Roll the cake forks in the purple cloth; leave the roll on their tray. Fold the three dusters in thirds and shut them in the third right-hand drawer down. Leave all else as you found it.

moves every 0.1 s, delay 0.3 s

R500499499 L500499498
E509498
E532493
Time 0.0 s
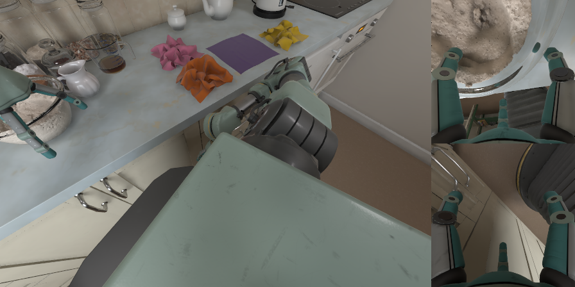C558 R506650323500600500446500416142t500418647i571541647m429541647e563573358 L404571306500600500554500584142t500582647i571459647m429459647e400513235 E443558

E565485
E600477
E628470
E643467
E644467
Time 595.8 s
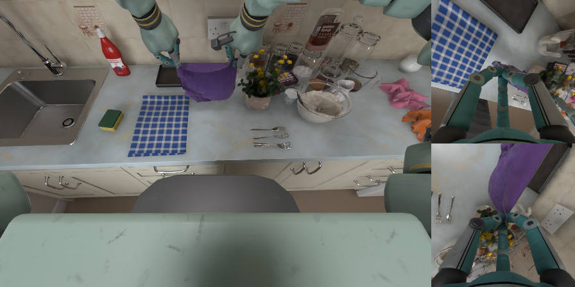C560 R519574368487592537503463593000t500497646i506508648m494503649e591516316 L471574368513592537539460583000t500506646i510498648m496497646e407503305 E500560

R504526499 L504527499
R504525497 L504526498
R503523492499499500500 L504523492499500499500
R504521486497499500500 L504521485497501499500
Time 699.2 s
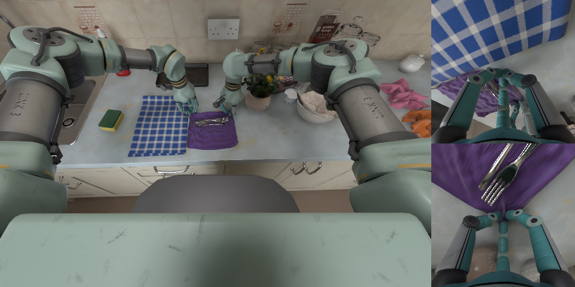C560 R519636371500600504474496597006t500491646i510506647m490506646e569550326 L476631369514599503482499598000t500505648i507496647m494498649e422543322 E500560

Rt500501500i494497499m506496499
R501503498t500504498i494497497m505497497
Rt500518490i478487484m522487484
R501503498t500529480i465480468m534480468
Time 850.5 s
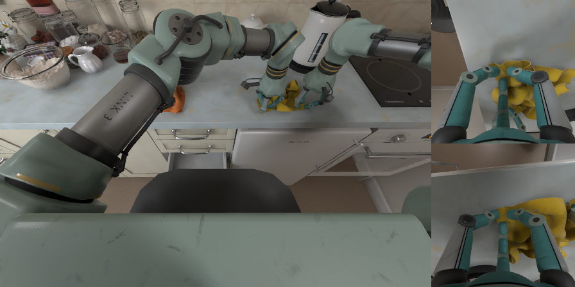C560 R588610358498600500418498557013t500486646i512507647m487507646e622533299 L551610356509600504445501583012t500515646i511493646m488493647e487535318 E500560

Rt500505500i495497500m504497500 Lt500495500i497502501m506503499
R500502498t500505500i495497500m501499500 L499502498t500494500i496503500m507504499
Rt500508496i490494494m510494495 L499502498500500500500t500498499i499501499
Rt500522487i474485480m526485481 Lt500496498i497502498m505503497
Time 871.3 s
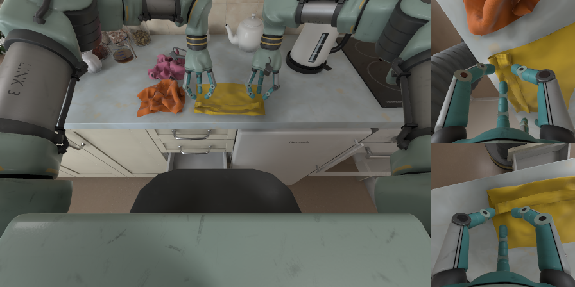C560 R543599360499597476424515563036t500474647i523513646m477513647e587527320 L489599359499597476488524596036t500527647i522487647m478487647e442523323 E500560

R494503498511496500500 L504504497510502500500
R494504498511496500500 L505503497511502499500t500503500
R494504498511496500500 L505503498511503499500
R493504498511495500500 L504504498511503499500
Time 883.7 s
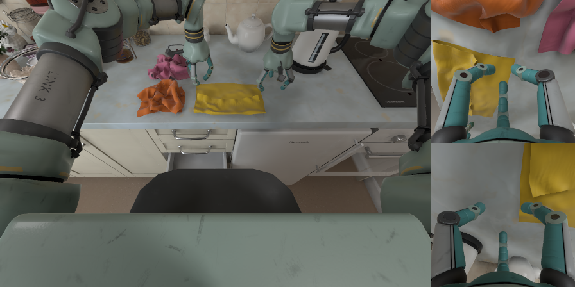C560 R557601377515598512420505560061t500462647i534520647m467519647e593528318 L486602384500600500428500569032t500524647i521488646m479488646e449529325 E500560

R488500506498520506500t500508497i489493496m512493496 L500501498500498500500
R488500507498520506500t500503500i498499500m503498500 L499501498500497500500
R488499507498520506500t500507498i492496497m508495497 L499502498500497500500
R488499507498519506500t500516494i481489491m519489490 L499502499500497500500
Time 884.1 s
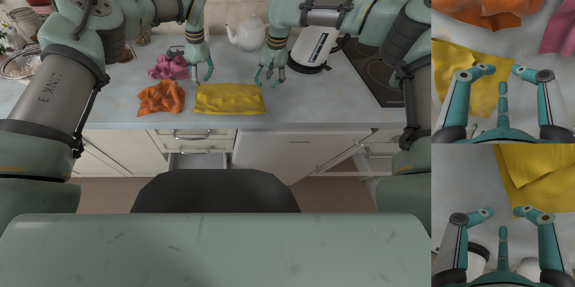C560 R553601380509599506436502577034t500475646i522513646m479512646e588529320 L486603385500600500426500567032t500524647i521488646m479488646e450530325 E500560

R488499506498519506500t500502499i497499499m503498499 L499502499
R488501505498518505500t500493503i507504504m492505504 L499502499500498500500
R491504504499515503500 L499503498500498500500
R493508503500511502500 L500505498501498500500
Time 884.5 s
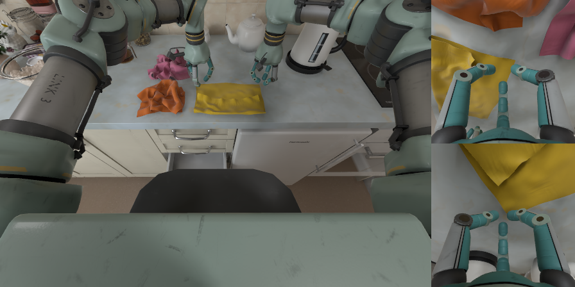C560 R549602383503600501456500590006t500487642i509505641m492505640e583530322 L486604385500600500424500565032t500524647i521488646m479488646e451531325 E500560

R495510502501507501500 L500507498501498500500
R496511501500505500500t500499500 L500507498
R498510500500503500500 L499507498
R499509499 L499506498
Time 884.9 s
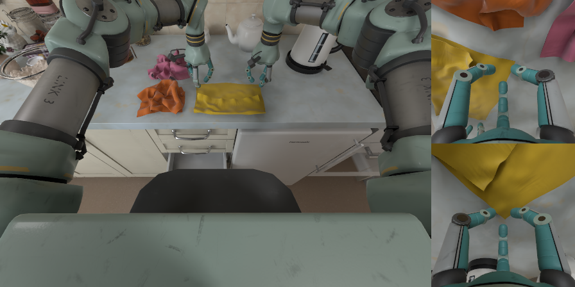C560 R546604384500600500471500596032t500476647i521512647m480512647e580532323 L487606385500600500422500563032t500524647i521488646m479488646e451532325 E500560

R500507499 L499506498
R500507498 L499505498
L499504497
hold
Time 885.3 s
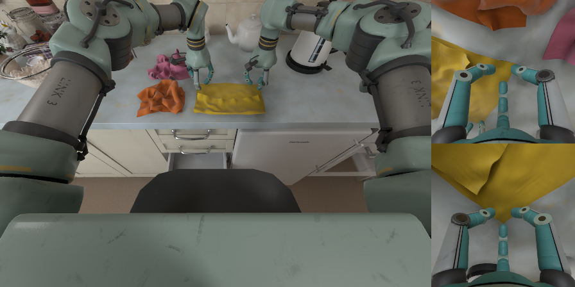C560 R546608385500600500473500596033t500476646i521512647m479512647e579535323 L487608385500600500422500563032t500524647i521488646m479488646e451534325 E500560

hold
hold
hold
hold
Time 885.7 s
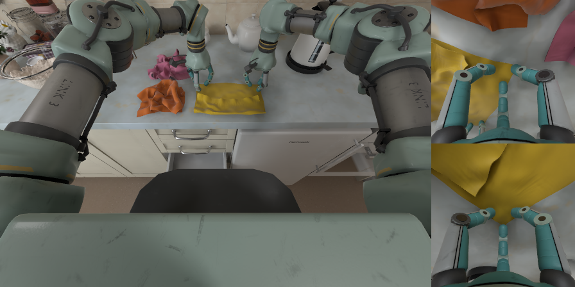C560 R546610385500600500473500596033t500476646i521512647m479512647e579536323 L486610385500600500422500563032t500524647i521488646m479488646e451535325 E500560

hold
R500498498
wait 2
R500499498
R499500498 L499500498
R499502498 L499502498
R499503498 L500503498
R500503498 L500504497
R500503498 L500504497
Li501500501
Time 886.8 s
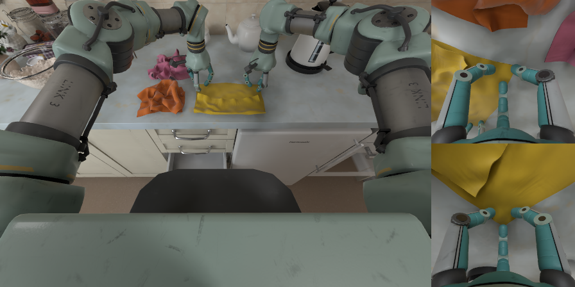C560 R546610385500600500473500596032t500476646i521512647m479512647e579536323 L486610386500600500422500562032t500524647i521488646m479488646e451536325 E500560

Rm499500500 L499503498m499499501
hold
hold
Li502499501
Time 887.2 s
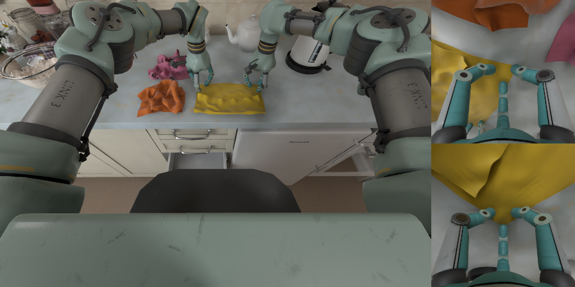C560 R546610385500600501473499596032t500476646i521512647m479512646e579536324 L487610386500600501422499562032t500524647i520488646m479488646e451536326 E500560

Lm498499501
hold
Rt500499501
hold
Rm499500501 Lt500501500
Rt500505500i496498500m503498500 Lt500495500i497502500m503502500
Rm504498500 Lm504502500
Rt500505500i496497500m504497500 Li496502500
Rt500505500i496497500m504498500 Lt500495500i497502500m504502500
Rt500504500i496497500m504498500 L499503497499500500500i497502500
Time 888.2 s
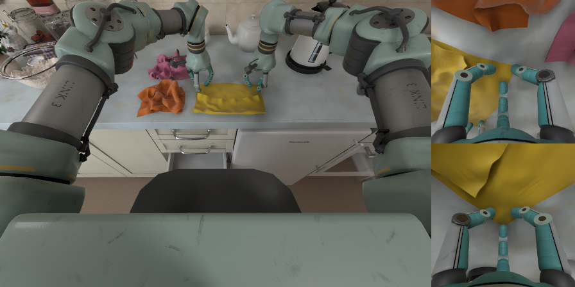C560 R546610385499600500473500596027t500479646i519511647m481511646e579536324 L487610386500600500422500562027t500521646i519489646m481489646e451536326 E500560

Rt500504500i495497500m504498500 Lt500496500i497502500m504502500
Rt500504500i499500500m504498500 Lt500496500i497502500m501501500
Rt500504500m504498500 Lt500496500i497502500m499500500
R502502498t500504500i500500499m504498500 Lt500496500i497502500
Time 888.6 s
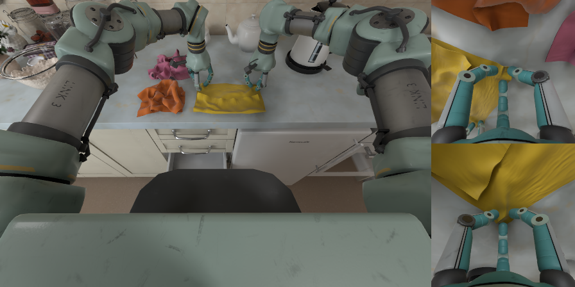C560 R545610385499600500473499596019t500484646i517510647m485509646e579536324 L487610386500600500422500562020t500516646i516491646m483490646e452536326 E500560

R501502498t500504500m504498500 Lt500496500i497502500
Rt500504500m504498500 Lt500496501i497502501
Rt500504500i499500500m504498500 L499502498t500496501i497502501
R500503499t500504500i500501500m504497500 L499503498t500496500i496502500
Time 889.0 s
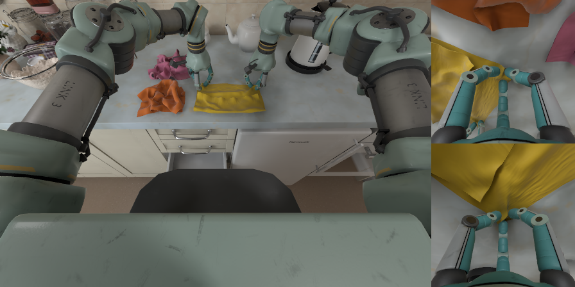C560 R546610385499600500473499596013t500489646i518510647m489506646e580536324 L487611386500600500422500562014t500511646i512493646m483490646e452536326 E500560

Rt500505500m500499500 L499503498500500500500t500494500i495503500
Rt500507496i492495496m508494495 Lt500498499i498502499
Rt500520487i476485485m524485481 Lt500486492i483511489m517510492
R499503499t500529478i465479472m536477466 Lt500474481i468519473m531518478
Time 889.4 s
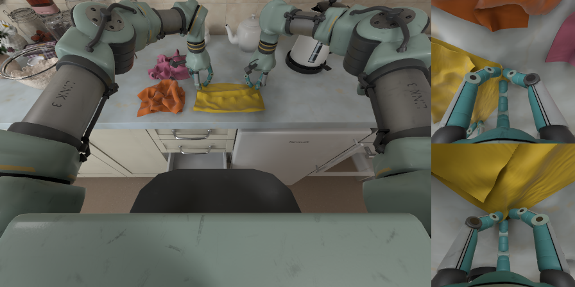C560 R546610385500600500473499596010t500492647i517511646m492506647e579536324 L486610386500600500422500562011t500507647i510493647m482490646e452536326 E500560

Rt500531475i467480470m537476461 L500503498t500466473i461524460m538522467
R501502498i469481472 Lt500468475m533520470
Li464526462m532520470
Rt500530476
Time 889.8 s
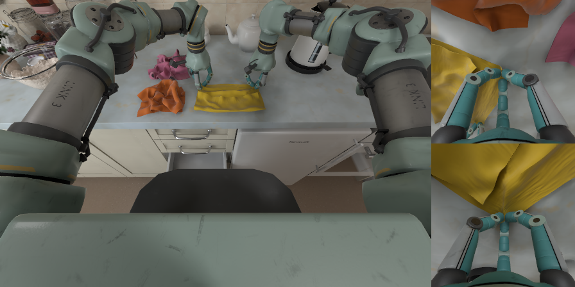C560 R545611385499600500473500596002t500495646i509507643m493507646e579537324 L487610386500600500422500562003t500504646i506491646m490492644e452536326 E500560

Li467526463
hold
R501503498
hold
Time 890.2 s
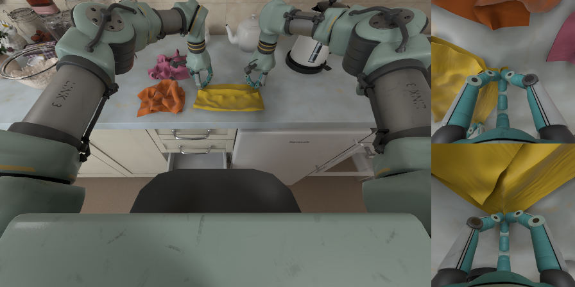C560 R545611385499600500473499596001t500495646i509507642m493507646e579537324 L487610386500600500422500562002t500504646i503491645m489493644e452536326 E500560

L498503498i468526464
R501502498
hold
R501503498
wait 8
L498503498
hold
Rm537476462
Lm533516472
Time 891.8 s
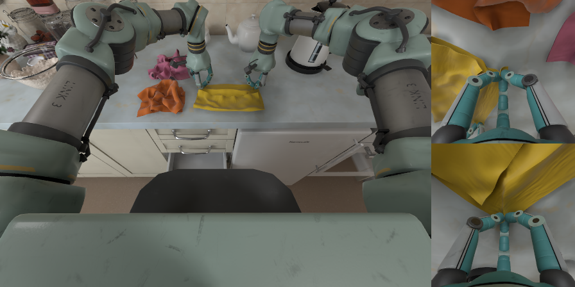C560 R546611385499600500473499596001t500495645i509507642m494507646e579537324 L487611386500600500422500562001t500503645i501491644m488495643e452536326 E500560

Lt500475479i476528468m529509477
Lt500479483i487523480
Li490523483m523499485
Lt500483486i489523482m525500483
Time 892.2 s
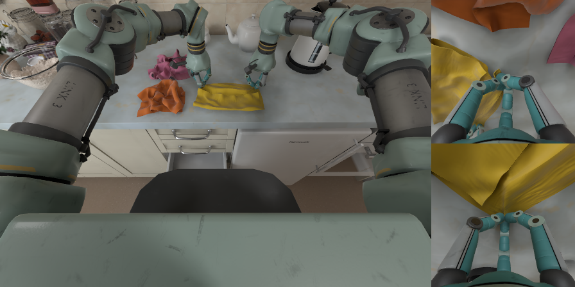C560 R546611385500600500473500596001t500495645i508507642m494507646e579536324 L487612386500600500422500562011t500491638i483493633m496512635e452537326 E500560

Lt500484487i488525481m528501480
Li488525480m529501478
Lt500484486
Li489525479
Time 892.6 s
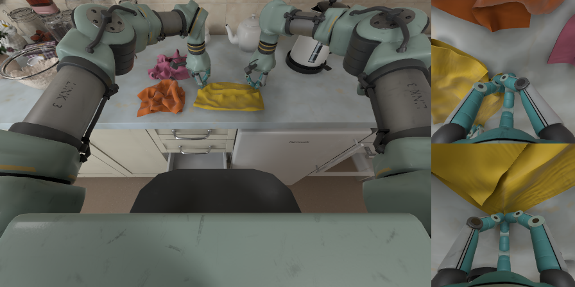C560 R546611385500600500473500596001t500495645i508507642m494507646e579536324 L487612386500600500422500562015t500487638i481492634m495513638e451537326 E500560

Li490525480m527499480
hold
hold
Lt500487487
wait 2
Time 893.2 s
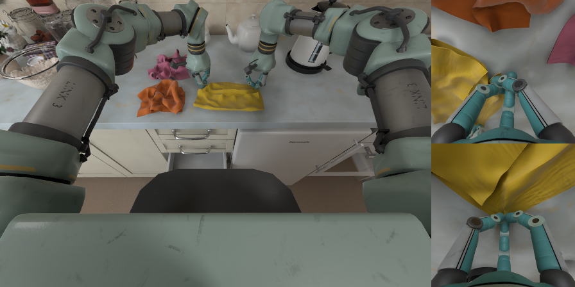C560 R546611385500600500473499596001t500495645i508507642m494507646e580536324 L487612386500600500422500562022t500484637i476494632m499516635e451537326 E500560

hold
R500500497501502499500 L499496498502499500500
R500497496503503499500 L499493497503498500500i493524482
R500493496505504500500 L499490496505497500500
R500493496504503500500i471481473 L499492495
L500495496503499500500i493523483m524497482
Lt500489489
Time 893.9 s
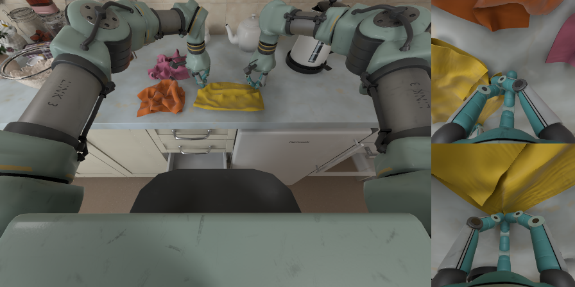C560 R546610384500600503476497597001t500495645i508507642m495507646e581535323 L487610385500600503421498561023t500484637i476495631m500517635e449534325 E500560

R499498499 L499499498
hold
Lt500521511i529503516m490477512
Li529502516
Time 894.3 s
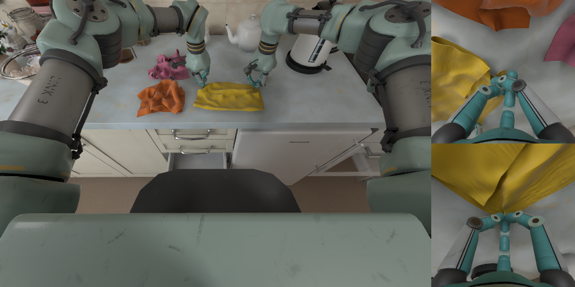C560 R546609384500600505477495597001t500495645i508507642m495507646e583534322 L487609385500600505420497560024t500483636i475495631m500517635e447533325 E500560

Lt500520511m490478510
Li522504510
Lt500504502i515505506m503488501
Lt500499499i508505502m505494499
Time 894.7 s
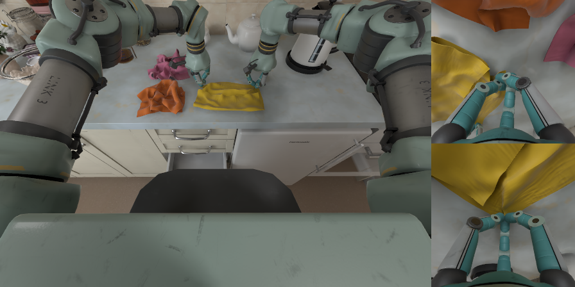C560 R546609384500600505477495597001t500495645i508507642m495507646e582534322 L487609385500600505420497560002t500502647i492493642m486504645e447533325 E500560

L499497498t500498498i503502500m503499498
L499493499498501500500t500504499i508499501m499497499
L499488499497502500500t500514500i516494502m494494501
L500485500496502500500t500517500i518493502m491492501
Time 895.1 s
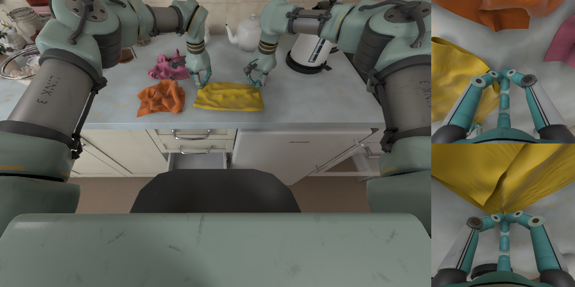C560 R546609384500600505477495597001t500495645i508507642m495507646e582534322 L486609385500600505420497560001t500507648i501494646m488497645e447533325 E500560

L500485499496502500500i514495501m493494501
Lt500506499
Lt500501499i503500499m499498501
Lt500500499
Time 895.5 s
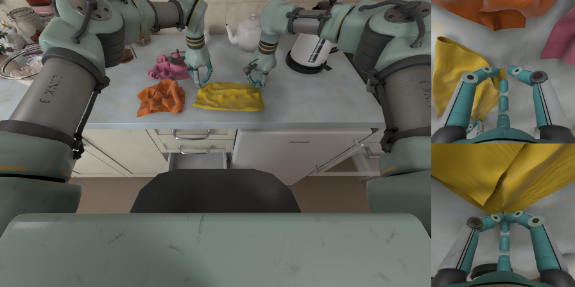C560 R546609384500600505477495597001t500495645i508507642m495507646e582534322 L487605385500600501421499562027t500522648i517488648m481490646e450532325 E500560

hold
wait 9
L500499498500496500500
L501499498500492500500
L504500497501487500500
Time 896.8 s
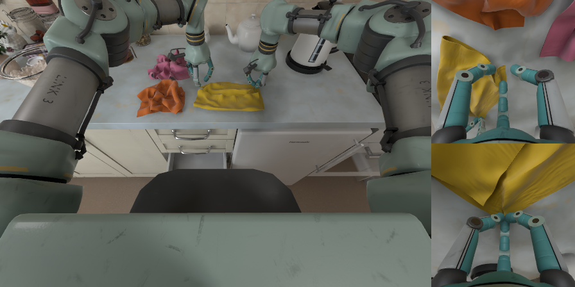C560 R546609384500600505477495597001t500495645i508507642m495507646e582534322 L487604385500600500422500562031t500524647i520488647m480488647e451532325 E500560

L506500497501483500500
L507500497501480500500
L507500498500479500500
L506501497500479500500
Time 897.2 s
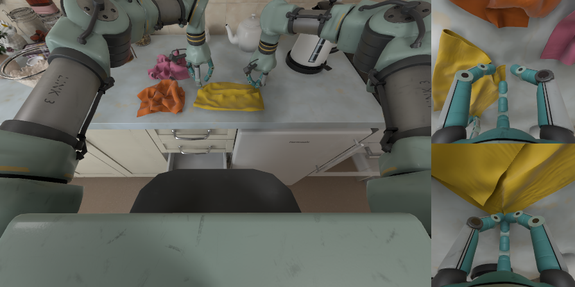C560 R546609384500600505477495597001t500495645i508507642m495507646e582534322 L488604385500600500413500549031t500524647i520488647m480488647e452532325 E500560

L506502497500480500500
L504503497500482500500
L504505497500486500500
L502507497500490500500
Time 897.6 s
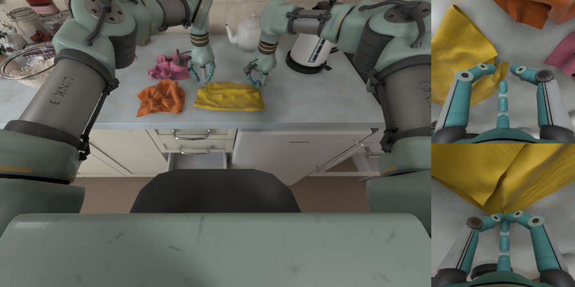C560 R546609384500600505477495597001t500495645i508507642m495507646e582534322 L490605385500600500404500529031t500524647i520488647m480488647e454533325 E500560

L501509498500493500500
L500508498501495500500
L500506498
L499503497500498500500
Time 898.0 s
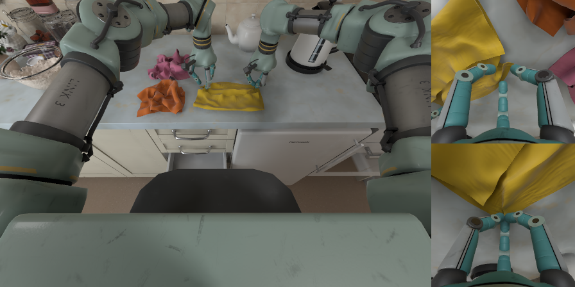C560 R546609384500600505477495597001t500495645i508507642m495507646e582534322 L492608385500600500401500514031t500524647i520488647m480488647e456535325 E500560

hold
hold
hold
hold
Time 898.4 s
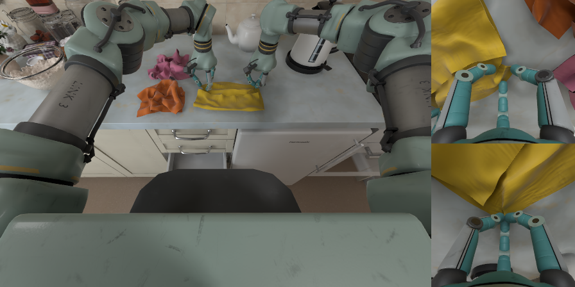C560 R546609384500600505477495597001t500495645i508507642m495507646e582534322 L492610385499600500401499511031t500524647i520488647m480488647e456536325 E500560

L499500498
L499501498
L499503497
L499503497
L499503497
hold
